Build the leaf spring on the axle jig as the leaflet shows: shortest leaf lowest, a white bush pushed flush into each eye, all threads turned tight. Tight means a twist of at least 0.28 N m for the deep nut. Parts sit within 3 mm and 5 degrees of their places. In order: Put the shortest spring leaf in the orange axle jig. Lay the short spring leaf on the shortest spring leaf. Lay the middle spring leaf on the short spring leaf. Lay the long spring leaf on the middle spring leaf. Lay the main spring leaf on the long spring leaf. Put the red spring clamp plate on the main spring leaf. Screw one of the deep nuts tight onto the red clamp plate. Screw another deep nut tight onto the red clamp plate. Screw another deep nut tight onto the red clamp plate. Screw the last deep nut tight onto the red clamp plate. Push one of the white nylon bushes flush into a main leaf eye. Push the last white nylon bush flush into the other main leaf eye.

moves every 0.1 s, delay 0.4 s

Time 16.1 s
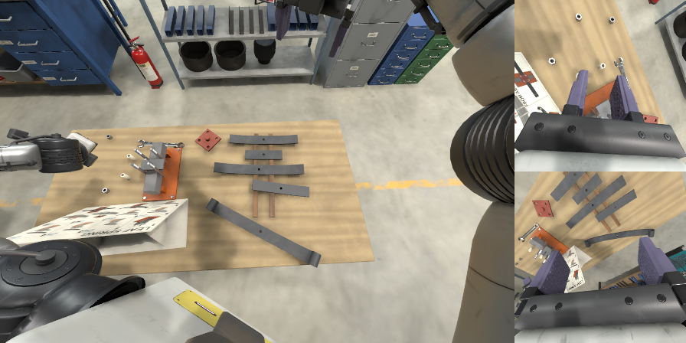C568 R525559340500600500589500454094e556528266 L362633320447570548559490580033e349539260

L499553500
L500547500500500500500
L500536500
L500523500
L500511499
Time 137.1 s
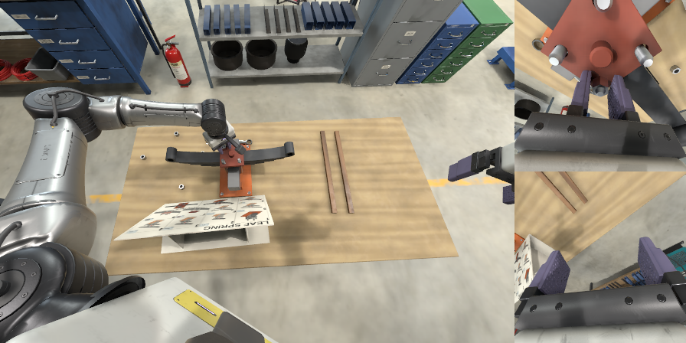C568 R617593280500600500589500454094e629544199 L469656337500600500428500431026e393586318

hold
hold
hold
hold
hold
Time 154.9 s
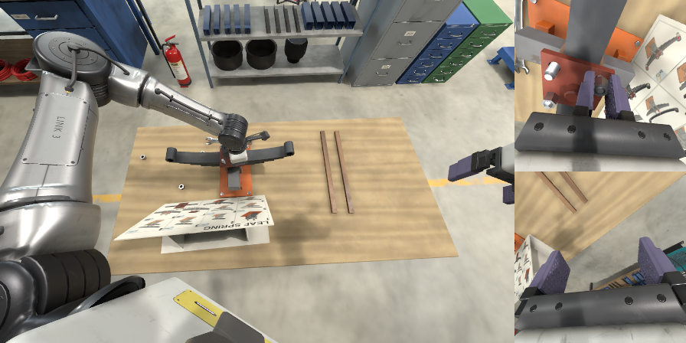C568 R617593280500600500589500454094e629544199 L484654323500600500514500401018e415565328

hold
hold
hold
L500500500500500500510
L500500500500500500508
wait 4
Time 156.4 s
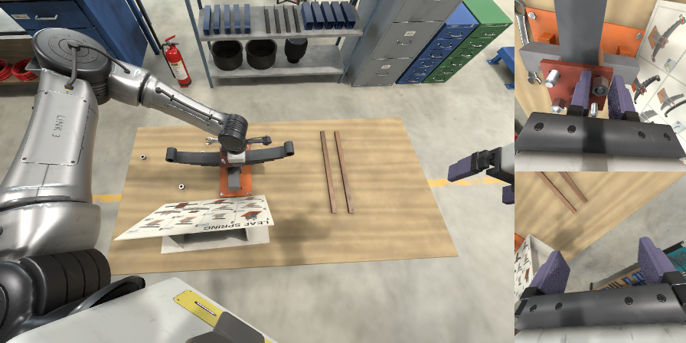C568 R617593280500600500589500454094e629544199 L484655323500600500504500400026e416564328

L500500500500445500500
L500500500500445500500e496506499
L500500500500445500500
L500500500500445500500
L500501500500445500500e497506499
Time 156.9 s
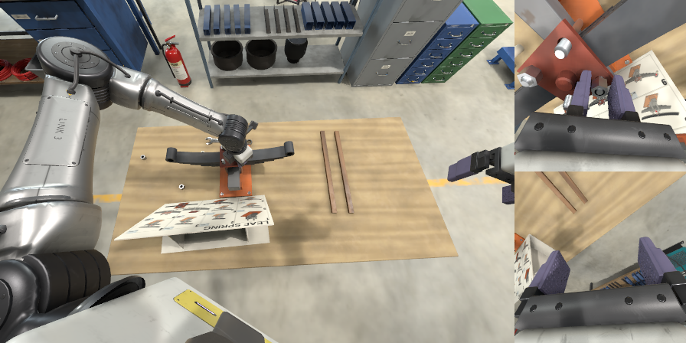C568 R617593280500600500589500454094e629544199 L484655323500600500579500439026e414568327

L500500500500446500500
L500500500500446501500
L500500500500445501500e497506499
L500500500500445500500
L500500500500445500500e496505499
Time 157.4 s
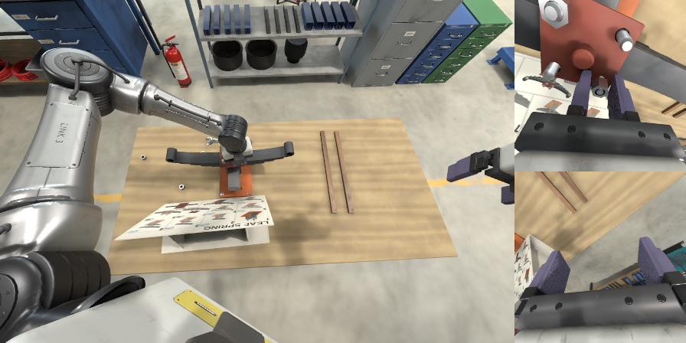C568 R617594280500600500589500454094e629544199 L484656323500600500594500534026e412572327

L500501500500445500500
L501500500500445500500
L500499500500445500500e499504499
L500500500500445500500
L500500500500445500500
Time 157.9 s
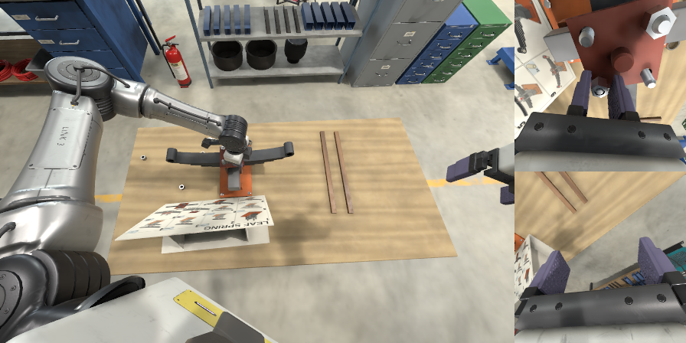C568 R617594280500600500589500454094e629544199 L484656323500600499522501598026e410575326

L500501499500445500500
L500500500500445500500e497507498
L500500500500445500500
L500500500500445500500e499504499
L500500500500446500500
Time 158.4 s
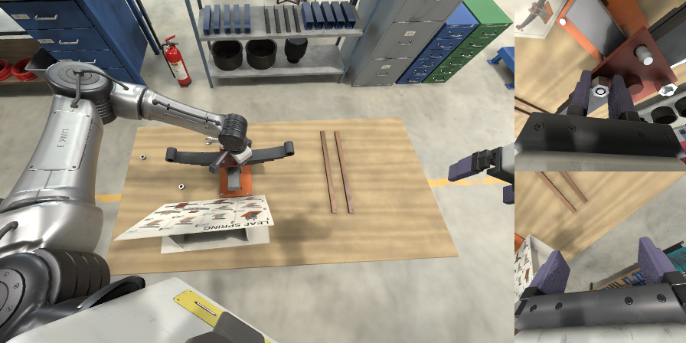C568 R617593280500600500589500454094e629544199 L484655323500600500429500570026e409578325

L500500500500447500500
L500500500500463500500
L500500500500484500500
hold
hold
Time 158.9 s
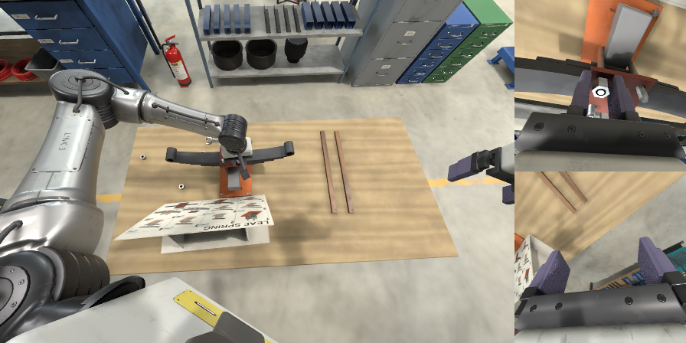C568 R617593280500600500589500454094e629544199 L484655323500600500402500478026e407581325

L500501500500501500474
hold
L500500500
hold
hold
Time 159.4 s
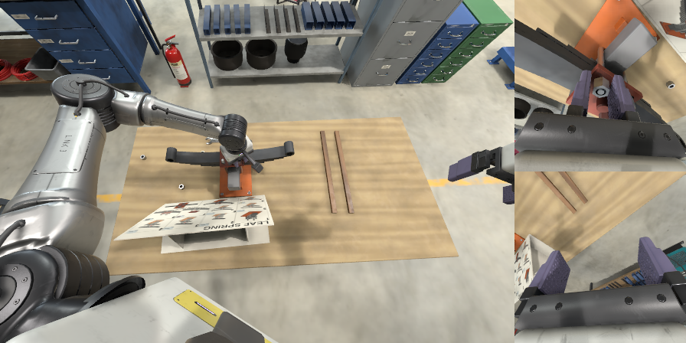C568 R617593280500600500589500454094e629544199 L484655323500600500415500447026e407583324

hold
L500500500500501500500
L500500500500518500500
L500500500500539500500e503493502
L501500500500551500500
L501500500500554500500
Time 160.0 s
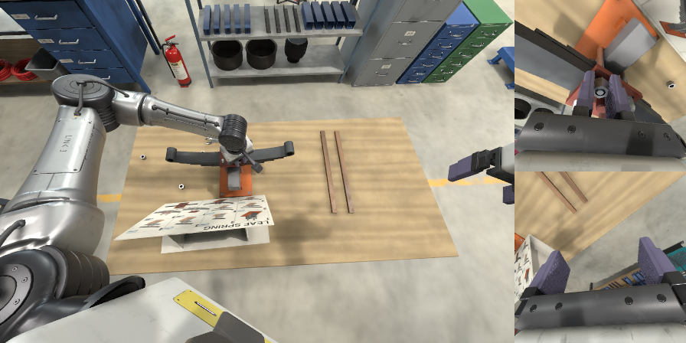C568 R617593280500600500589500454094e629544199 L484655323500600500415500448018e407583324

L501500500500555500500e503493502
L500500500500555500500
L500500500500554500500e503491502
L501500500500554500500
L501500500500555500500
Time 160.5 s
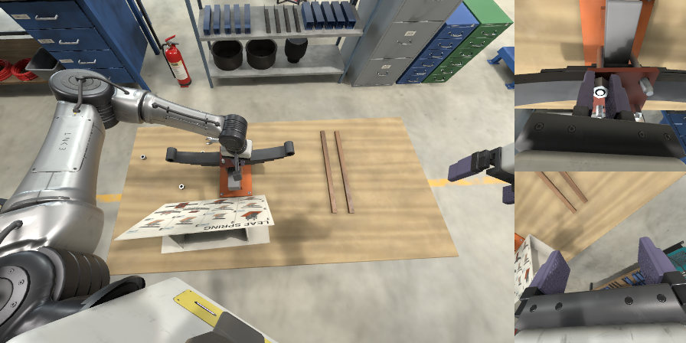C568 R617593280500600500589500454094e629544199 L484655323500600500402500521018e408581325

L501500500500555500500e504493502
L501500500499554500500
L501500500499554500500
L501500500500555500500e504491502
L501500500499555500500
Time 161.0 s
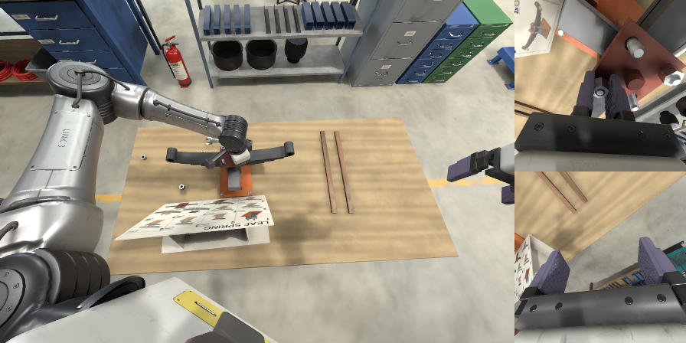C568 R617593280500600500589500454094e629544199 L484656323500600500465500594018e409577326

L501500500499555500500
L501500500500554500500
L501500500500554500500e503494501
L501500500499555500500
L501500500499555500500e504490502
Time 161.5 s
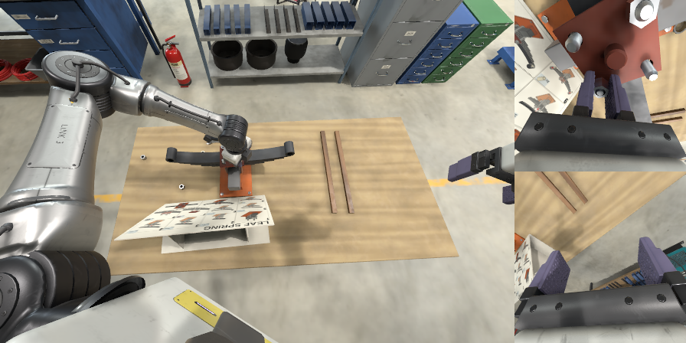C568 R617593280500600500589500454094e629544199 L484655323499600500568500573018e412573327

L501500500499554500500
L501500500500555500500
L501500500500555500500
L501500500499555500500e505493502
L501500500499554500500
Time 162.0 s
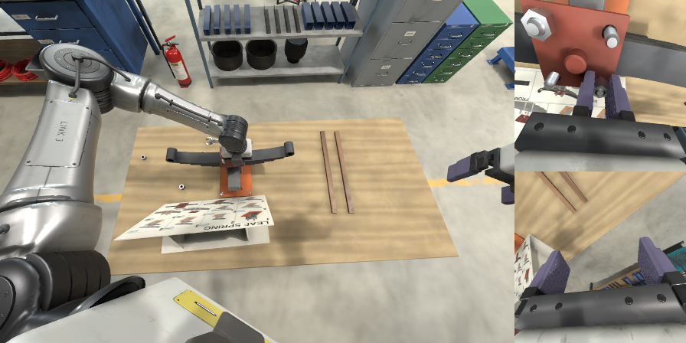C568 R617593280500600500589500454094e629543199 L484655323500600500600500493018e413569327

L501500500500554500500
L501500500500553500500e505492501
L501499500499537500500
L501499500500516500500
hold
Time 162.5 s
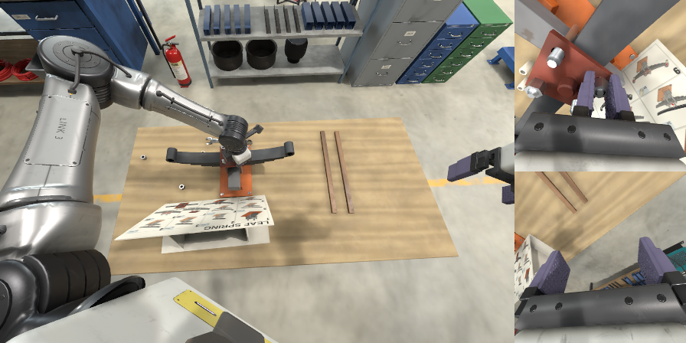C568 R617593280500600500589500454094e629544199 L484656323500600500548500412018e415567328

hold
L501499500500499500510
L501499500500499500508
hold
hold
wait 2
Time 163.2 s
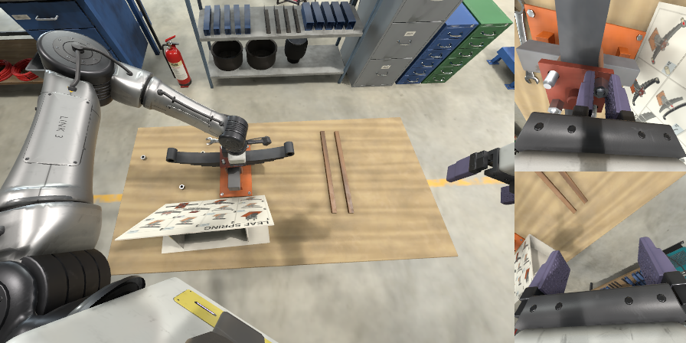C568 R617594280500600500589500454094e629544199 L484656323500600500506500400018e416565328

L499501500500499500500
L499501500500482500500
L500500500500460500500
L500500500500448500500e496505499
L499500500500446500500
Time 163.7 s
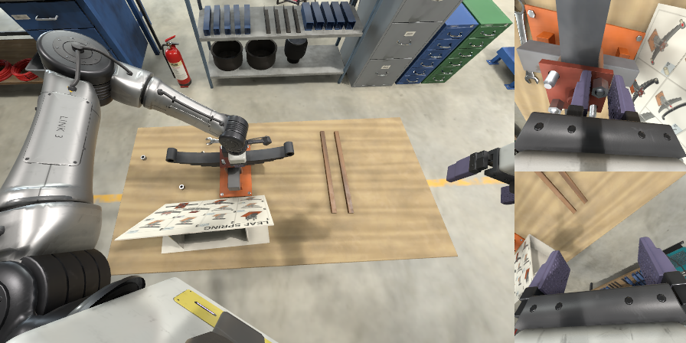C568 R617594280500600500589500454094e629544199 L484656323500600500507500400026e416565328

L500500500500445500500
L500500500500445500500e496507499
L500500500500445500500
L500500500500445500500e496506499
L500500500500445500500
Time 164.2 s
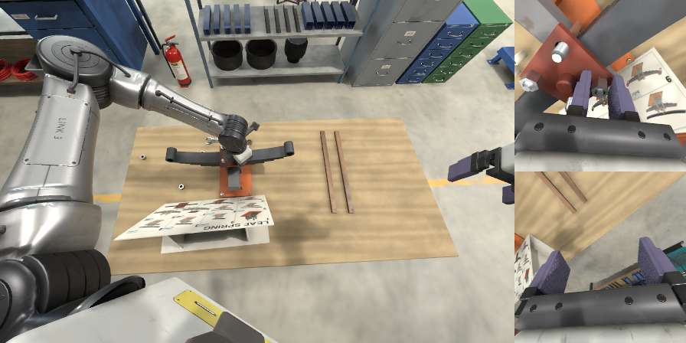C568 R617593280500600500589500454094e629544199 L484655323500600500575500433026e415567328

L500500500500445500500e498506499
L500501500500445500500
L500500500500445500500
L500500500500445500500e498505499
L500500500500446500500
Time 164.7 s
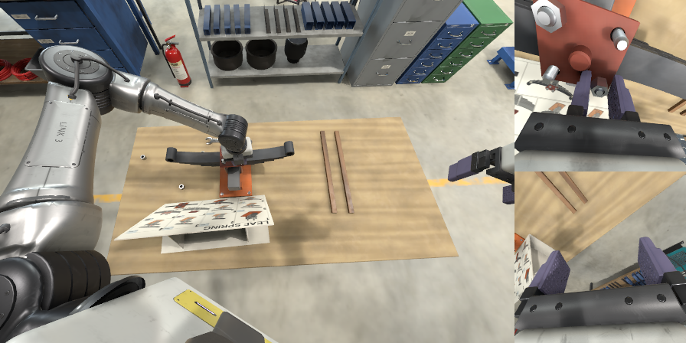C568 R617593280500600500589500454094e629544199 L484655323500600500596500528026e412571327

L500500500500445500500
L500500500499445500500e498505499
L500500499500445500500
L500500500500445500500
L500500500500445500500
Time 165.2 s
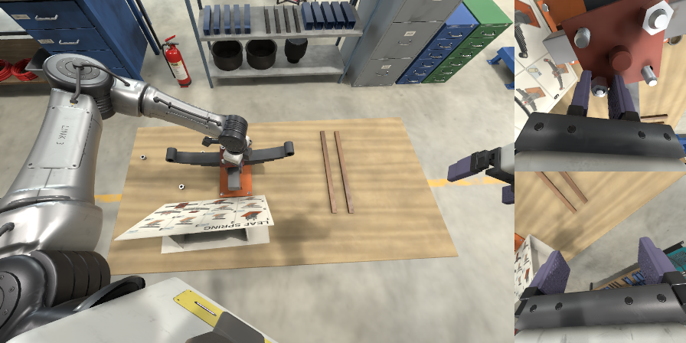C568 R617593280500600500589500454094e629544199 L484656323500600500528500596026e411574326

L500500500500445500500e499505499
L500500500500445500500
L500500500500446500500
L499501500500445500500
L500500500500445500500e498507498
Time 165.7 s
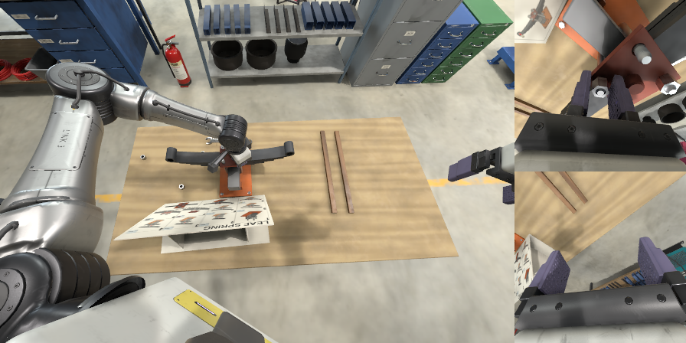C568 R617593280500600500589500454094e629544199 L484655323500600500434500575026e409578326

L500500500500445500500
L501500500500447500500
L500500500500463500500
L500500500500484500500e500500500
hold
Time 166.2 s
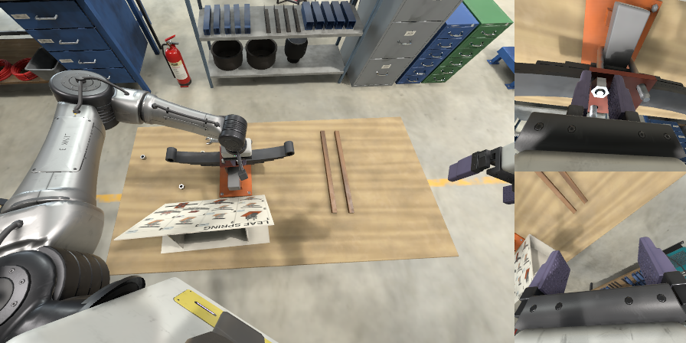C568 R617593280500600500589500454094e629544199 L484655323500600500401500484026e407581325

hold
L500500500500501500474
hold
hold
hold
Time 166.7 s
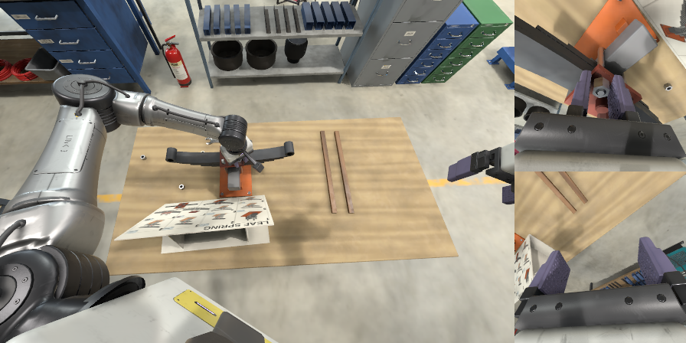C568 R617593280500600500589500454094e629544199 L484656323500600500417500444026e407583324

hold
hold
L500500500500501500500
L501500500500518500500
L501500500500540500500
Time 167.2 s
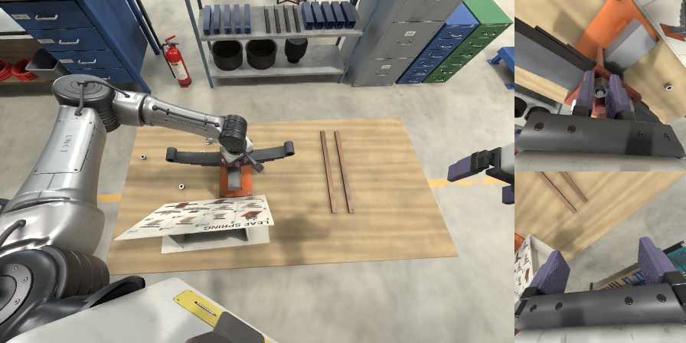C568 R617593280500600500589500454094e629544199 L484656323500600500417500444018e407583324

L501500500500552500500e502493502
L501500500500554500500
L501500500500555500500e503490503
L501500500500555500500
L500500500499555500500
L501500500499555500500e504492502
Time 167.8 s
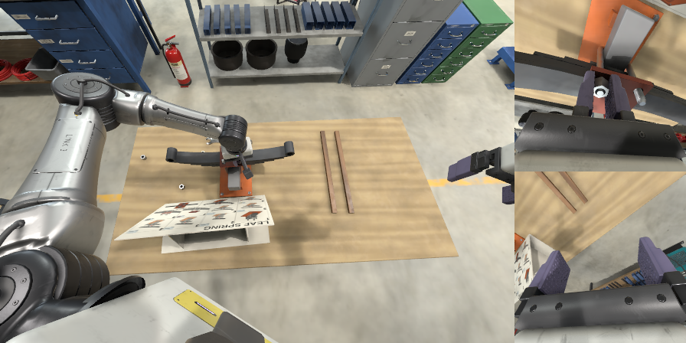C568 R617593280500600500589500454094e629544199 L484656323500600500401500489018e407582324

L501500500500555500500
L501500500500555500500
L500500500499555500500
L500500500499555500500e504491502
L501500500500555500500
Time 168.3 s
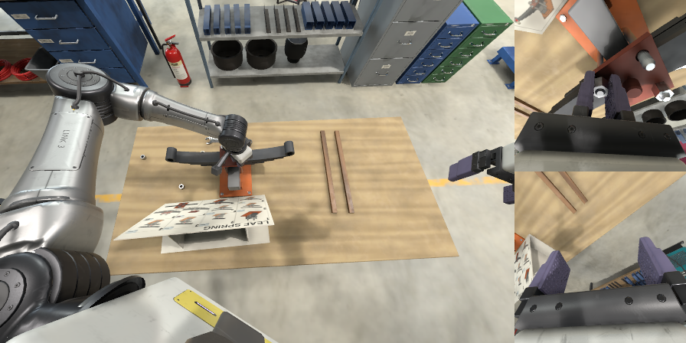C568 R617593280500600500589500454094e629544199 L484656323500600500446500584018e409577326

L501500500500555500500
L501500500499555500500
L500500500499555500500e504493501
L500500500500555500500
L501500500500555500500
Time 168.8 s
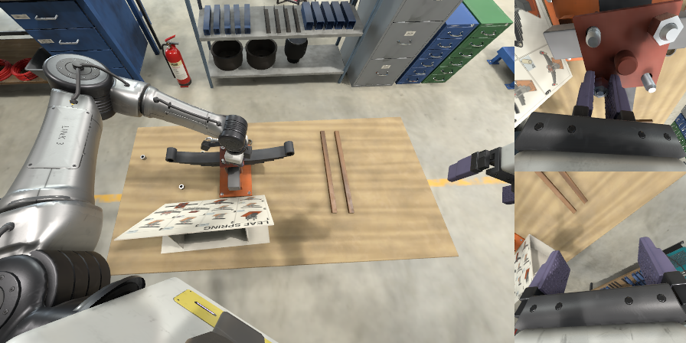C568 R617593280500600500589500454094e629544199 L484656323500600500533500594018e411574326

L501500500500555500500e505492502
L501500500500555500500
L501500500500555500500
L501500500500555500500
L501500500500555500500e505492502
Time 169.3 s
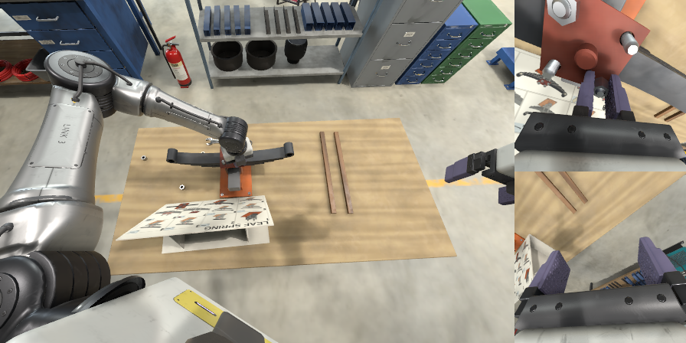C568 R617595280500600500589500454094e629545199 L484657323500600500597500523018e412573327

L501500500500555500500
L501500500500555500500
L501500500500554500500e505492501
L501500500500538500500
hold
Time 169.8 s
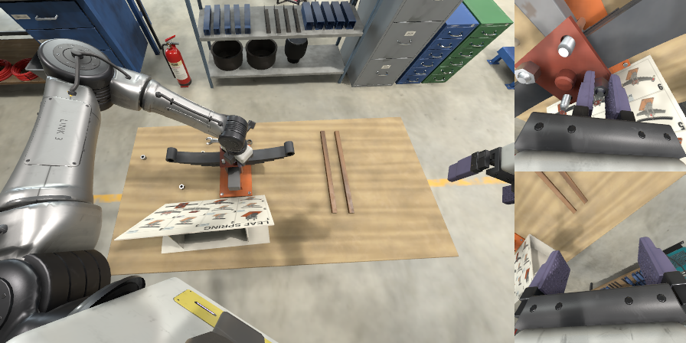C568 R617593280500600500589500454094e629544199 L484656323500600500571500430018e415568328

L501500500500503500500
hold
hold
L501500500500499500510
L501500500500499500508
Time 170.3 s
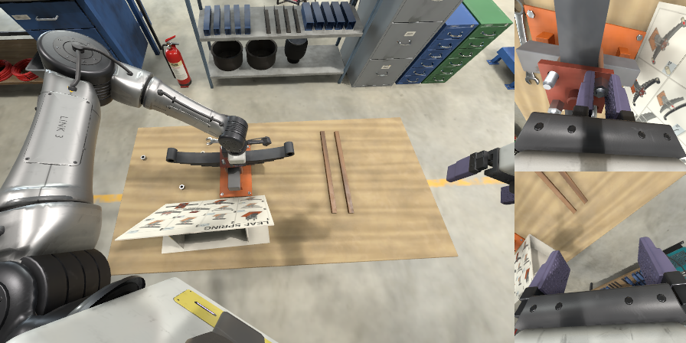C568 R617594280500600500589500454094e629544199 L484656323500600500505500400018e416565328

hold
hold
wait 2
L499500500500498500500
L499500500500482500500
L500500500500461500500
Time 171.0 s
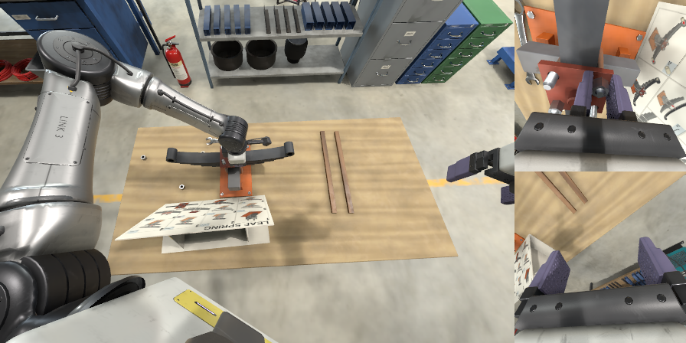C568 R617594280500600500589500454094e629544199 L484656323500600500505500400026e416565328

L500500500500448500500
L500500500500445500500e496505500
L500500500500445500500
L500500500500446500500
L500500500500445500500e496506499
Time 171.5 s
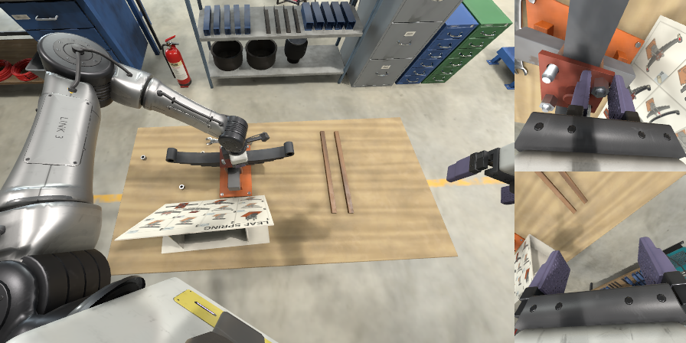C568 R617594280500600500589500454094e629544199 L484656323500600500532500405026e415566328

L500500500500445500500
L500500500500445500500
L500501500500445500500e496507499
L500500500500445500500
L500499500500445500500e498505499
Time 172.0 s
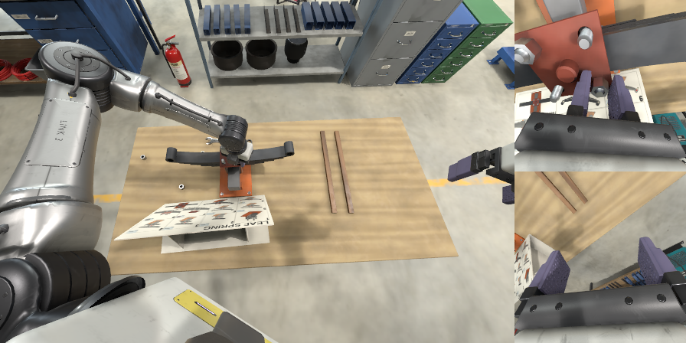C568 R617593280500600500589500454094e629544199 L484656323500600500597500476026e413570327

L500500500500445500500
L500501500500445500500
L500500500499445500500e498505499
L500500500499446500500
L500500500500446500500
